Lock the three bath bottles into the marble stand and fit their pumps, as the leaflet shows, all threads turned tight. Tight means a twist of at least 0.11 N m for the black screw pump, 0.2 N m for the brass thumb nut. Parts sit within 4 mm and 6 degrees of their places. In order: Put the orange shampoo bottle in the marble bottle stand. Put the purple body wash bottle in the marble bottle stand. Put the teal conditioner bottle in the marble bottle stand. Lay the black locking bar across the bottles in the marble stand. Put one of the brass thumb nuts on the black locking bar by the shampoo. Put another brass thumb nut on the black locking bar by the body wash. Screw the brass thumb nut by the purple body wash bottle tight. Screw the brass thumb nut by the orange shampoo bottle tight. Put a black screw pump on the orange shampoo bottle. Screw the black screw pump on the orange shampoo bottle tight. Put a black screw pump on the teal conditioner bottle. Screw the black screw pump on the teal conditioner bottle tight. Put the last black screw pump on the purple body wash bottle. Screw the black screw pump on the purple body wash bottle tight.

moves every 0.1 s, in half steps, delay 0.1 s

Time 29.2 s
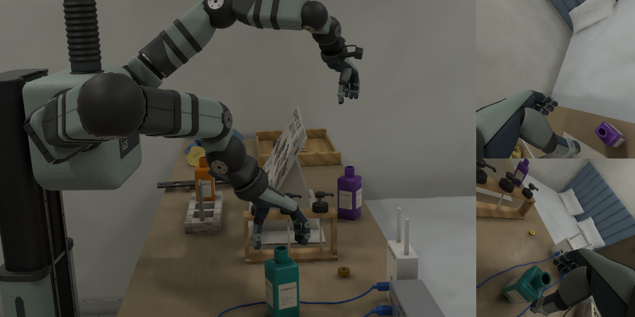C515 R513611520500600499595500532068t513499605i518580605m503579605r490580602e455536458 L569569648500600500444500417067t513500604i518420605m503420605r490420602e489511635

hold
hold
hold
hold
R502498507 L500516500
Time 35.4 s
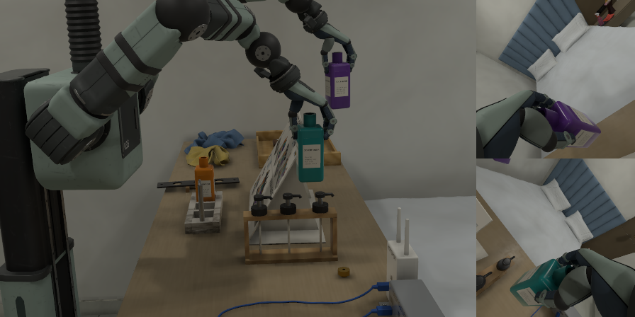C515 R534571570498600500600502506046t514510605i518568605m504568605r490568602e475508514 L559549649500600500401500486045t513489605i518432605m504431605r490431602e465499659

R505484509501502498500 L477492494
R503494497
hold
hold
hold
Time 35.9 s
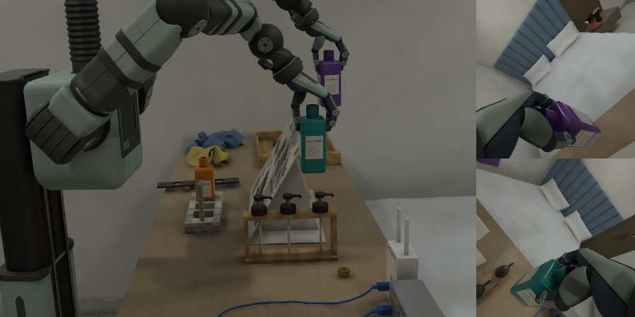C515 R535569571499600500600501505046t513510605i518567605m504568605r490568602e475507516 L556549648500600500400500491045t513489605i518432605m504431605r490431602e463498660

R494494501500500500500 L492496501
R496496499 B499502500
B495506500
B489513500
B482521500
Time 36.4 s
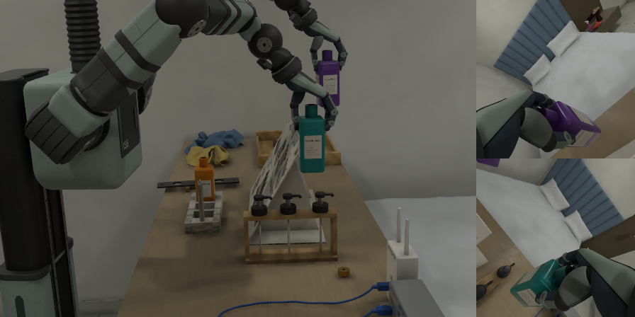C515 R534570574498600501600502504046t513510605i518567605m504568605r490568602e473507519 L555549650500600501400500490045t513489605i518432605m504431605r490431602e461498663

B476528500
B471534500
B466540500
B463544500
B460547500
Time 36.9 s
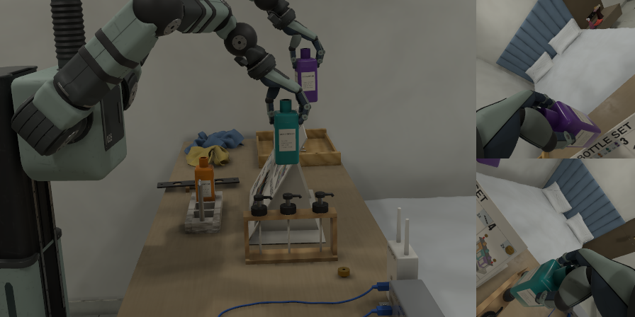C515 R519569595498600500600501505046t513509605i518567605m504568605r490568602e460507539 L540549671500600500400500490045t513489605i518432605m504431605r490431602e447498684

B457550500
L497496497 B454553500
B453555500
B453555500
B454554500
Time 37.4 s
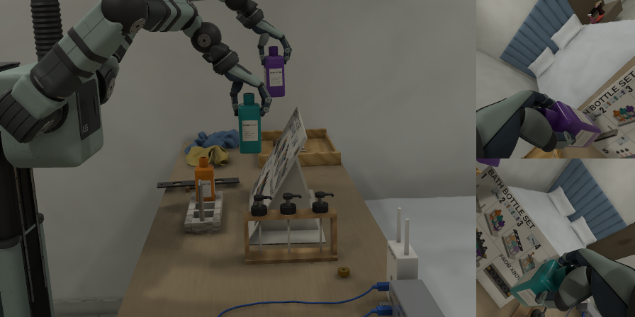C515 R499569625498600500600502505046t513509605i518567605m504568605r490568602e439507570 L520549702500600500400500490045t513489605i518432605m504431605r490431602e427498714

B456551500
B458549499
B462546499
B466541500
B469536500
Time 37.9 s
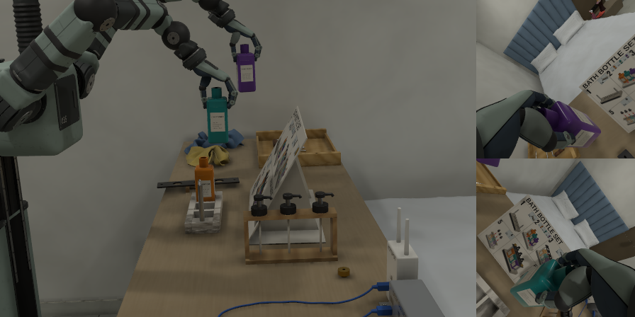C515 R481569653498600500600502504046t513509605i518567605m504568605r490568602e421507597 L502549729500600500400500491045t513489605i518432605m504431605r490431602e409498741

B475529500
B480523500
B486516500
B492509500
hold
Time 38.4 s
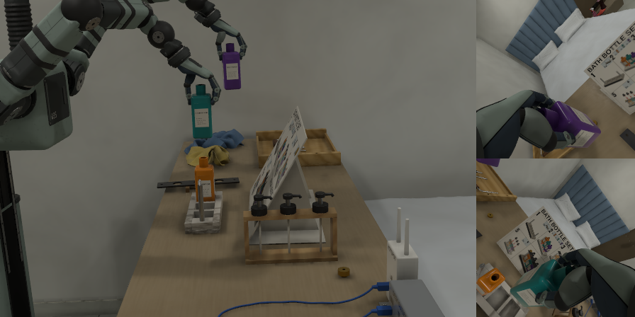C515 R472569665498600500600502504046t513509605i518567605m504568605r490568602e413507608 L493549741500600500400500491045t513489605i518432605m504431605r490431602e401498753

hold
hold
Rt504546482m500484496
hold
hold
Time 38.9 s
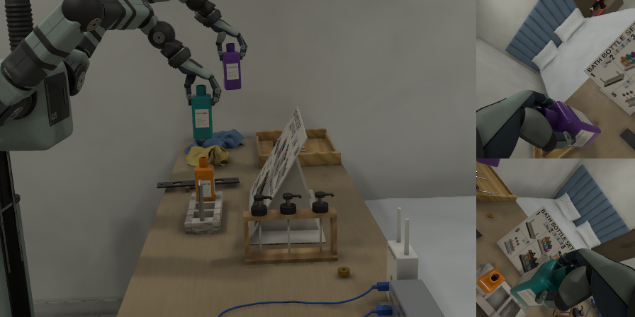C515 R473569664498600500600502504046t513510605i518567605m503568605r490568602e412507609 L494549741500600500400500491045t513489605i518432605m504431605r490431602e400498753

hold
hold
hold
R494510495
R491528495
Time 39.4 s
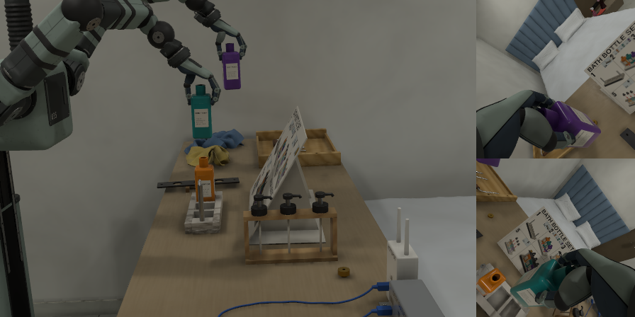C515 R472570664498600500600502504046t513510605i518567605m503568605r490568602e413507609 L494549741500600500400500491045t513489605i518432605m504431605r490431602e401498753

R489552494
R491572492 L496496499
R492586491
R495594493
R495594496e534554502
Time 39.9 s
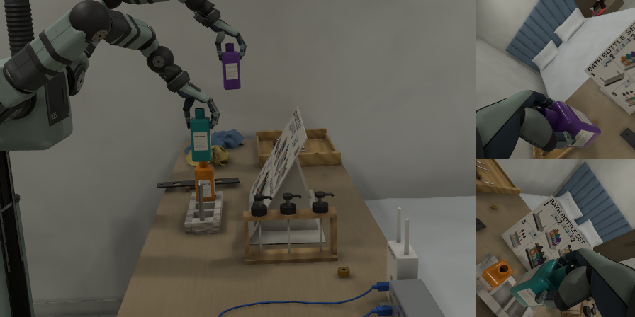C515 R471590663498600501600502504046t513510605i518567605m503568605r490568602e418515607 L494549741500600500400500491045t513489605i518432605m504431605r490431602e401498753

R494594498
R493586499
R494578498
R496558499
R497536497
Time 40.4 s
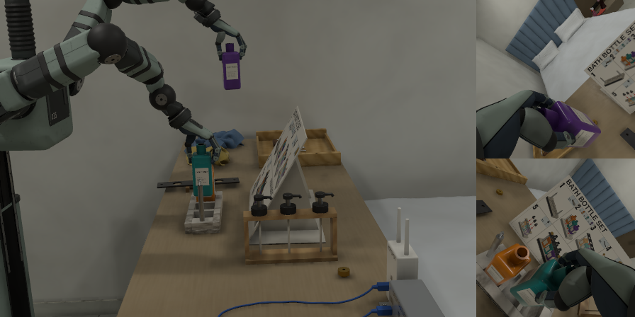C515 R471612663498600501600502505046t513510605i518567605m503568605r490568602e425528609 L494549741500600500400500490045t513489605i518432605m504431605r490431602e400498753

R497514497
R497502497
hold
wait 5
R495496496
hold
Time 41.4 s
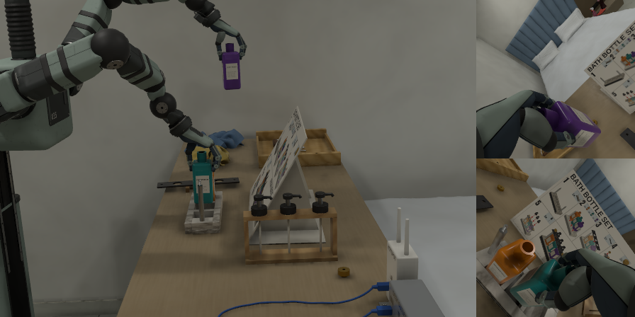C515 R471614663498600501600502505046t513510605i518567605m503568605r490568602e426529609 L494549741500600500400500491045t513489605i518432605m504431605r490431602e400498753

hold
hold
R496498502498502499500
R497500503
R497502503500502497500
R497506500500502497500
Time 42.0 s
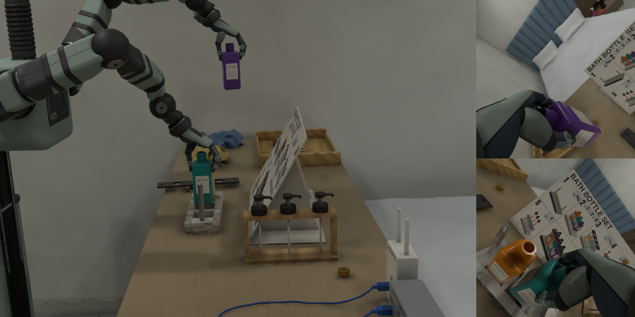C515 R471615664499600500600501503046t513510605i518567605m503568605r490568602e426529611 L494549741500600500400500491045t513489605i518432605m504431605r490431602e400498753

R496510499
R497512497
R497512497
R497514497
R497514500
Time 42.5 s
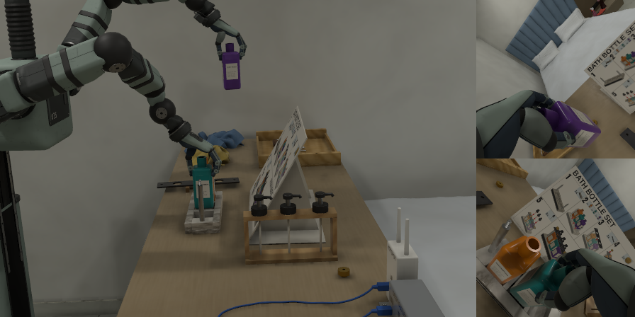C515 R471619664500600500600500503046t513510605i518567605m503568605r490568602e427532612 L494549741500600500400500491045t513489605i518432605m504431605r490431602e400498753

R497514500
R497514497
R497514497
hold
R497500497
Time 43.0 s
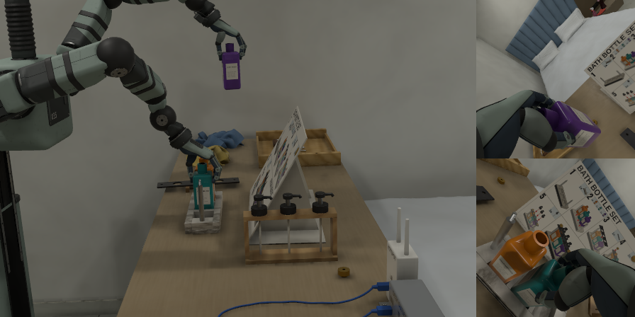C515 R471623664500600500600500503046t513509605i518567605m503568605r490568602e428534613 L494549741500600500400500491045t513489605i518432605m504431605r490431602e400498753

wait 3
R497500497t501525495i499486498m500492498r500497500
Rt499500500i500499500m500499500r500499500
Rt500499500i500501500m500501500r500501500
hold
Rt500501500i500501500m500501500r500502500 Lm501514497
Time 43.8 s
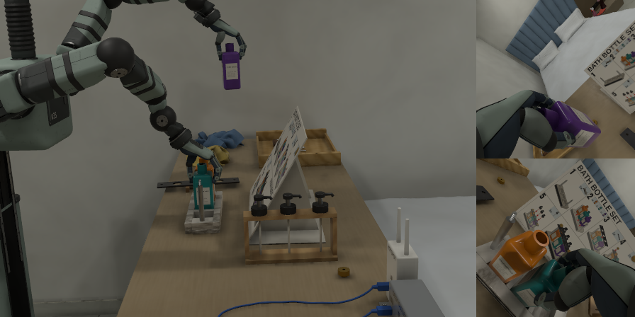C515 R471623664500600500600500503051t513507605i518570605m503569605r490569602e428534613 L494549741500600500400500490045t513489605i518432605m504431605r490431602e400498753

Rt500500499i500501500m500501500
Rt500497499i500505500m500505500r500505500
Rt499494500i500508500m500508500r500506500
Rt499497500i500506500m500506500
Rt499500501i500501500m500502500r500501500
Rt500503500i500498500m500498500r500499500
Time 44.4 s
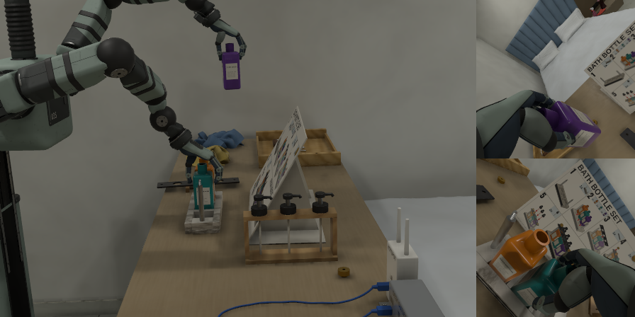C515 R471623664500600500600500503059t513504604i518575605m503575605r490574602e428534613 L494549741500600500400500491045t513489605i518432605m504431605r490431602e401498753

Ri500497500m500497500r500498500
Rt500502500i500497500m500497500
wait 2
R497480497t500496500i500504500m500504500r500504500 L492498481
R497458497t500495500i500505500m500505500r500505500 L488504461
R497428497e486462489 L479508434500502500500
R496410492e481454482 L475512414500504500500
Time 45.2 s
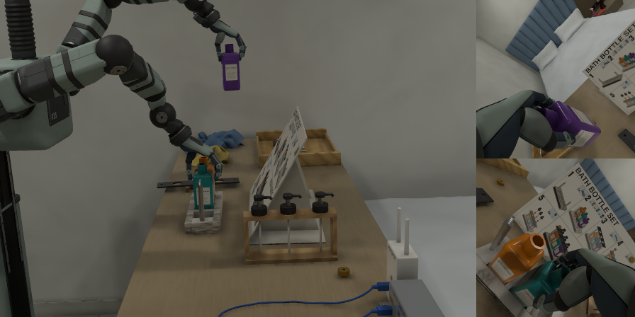C515 R471618664500600500600500503063t513502604i518577605m503577605r490577602e426529611 L492550736500600500400500491045t513489605i518432605m504431605r490431602e400497752

R491410467e475450458 L473514400500504500500
R485420436 L473518395500504500500
R479442413 L471518393500504500500
R475458399 L471518393
R474468393 L471518393500504500500
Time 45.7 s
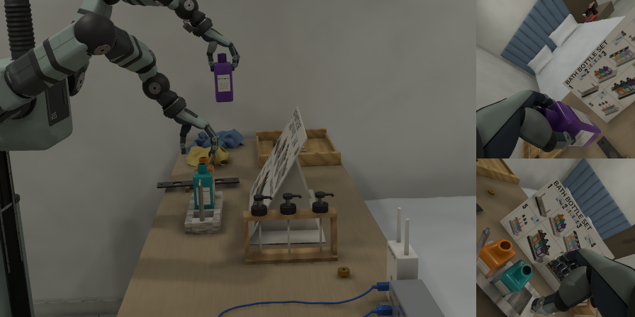C515 R468598650500600500600500503065t513501604i518578605m503578605r490578602e417518593 L486555710500600500400500494045t513489605i518432605m504431605r490431602e403494742

R474468393e449496398 L471518393
R474468393 L470518395498504499500
R476470394 L472518396498504499500
R476470394 L472522399500504500500
R474468396 L473530400500504500500
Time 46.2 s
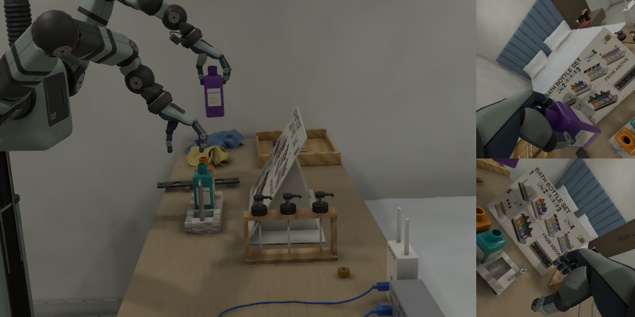C515 R463590622500600500600500503065t513501604i518578605m503578605r490578602e401518567 L480561682500600500400500497045t513489605i518432605m504431605r490431602e407492725

R473468395 L475540404
R474468396e424532432 L476548410500502500500e530520429
R476468394e426540439 L477560418500504500500
R476468397 L480570427
R475468399499502502500 L483582439498502499500
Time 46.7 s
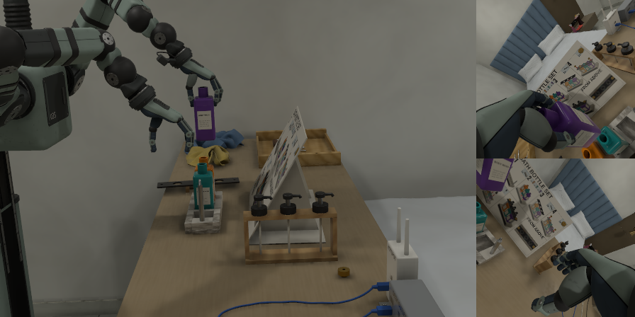C515 R457582593500600500600500503065t513501604i518578605m503578605r490578602e379526549 L474575658500600501400500501045t513489605i518432605m504431605r490431602e413498707

R475468399 L485590452
R475470404 L487594466
R478472414 L491598477
R482478434 L495598488500502500500
R489486457 L497588495
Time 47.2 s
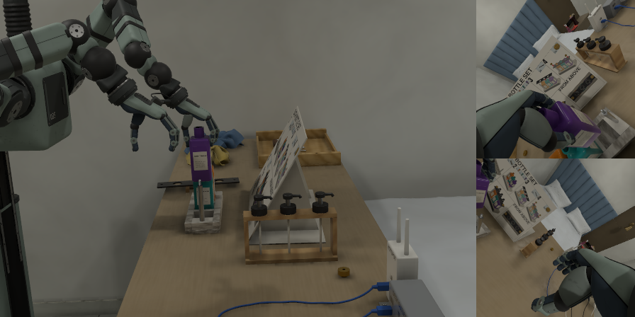C515 R452575568500600500600500502065t513501604i518578605m503578605r490578602e366534543 L471600647500600500400500501045t513489605i518432605m504431605r490431602e422510694

R492492481 L497568500
R495494496500500500500 L497544503
L497520503
hold
R497498503 L497496503
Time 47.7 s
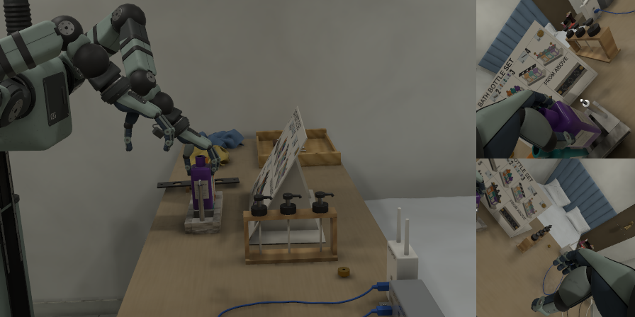C515 R451573564500600501600500502065t513501604i518578605m503578605r490578602e365535543 L471614646500600500400500502045t513489605i518432605m504431605r490431602e425517690

Lt504454481m499514497
hold
hold
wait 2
R498498506 L499496504
R499498507
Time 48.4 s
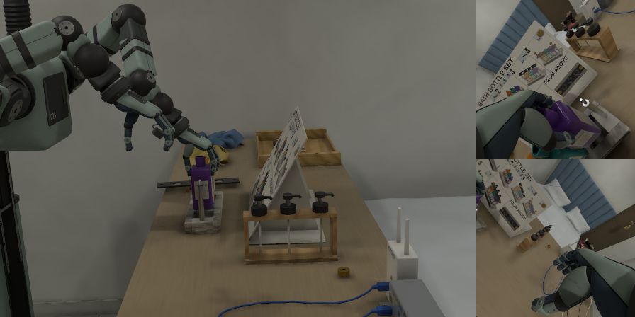C515 R451573564500600501600500502065t513501604i518578605m503578605r490578602e365535543 L471614646500600500400500502045t513489605i518431605m503431605r490431602e425517690

L499496504
hold
hold
L496500499
L495504496
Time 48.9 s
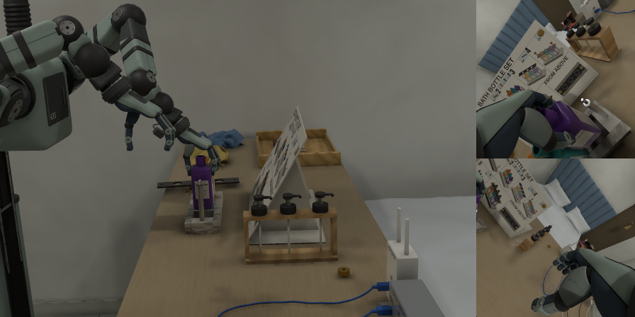C515 R451573564500600500600500502065t513501604i518578605m503578605r490578602e366534543 L471614646500600500400500502045t513489605i518431605m503431605r490431602e425517690

L495508496e508516496
L498510499502502501500e514520501
L499512502e515520504
L499510502e513518503
L496512502
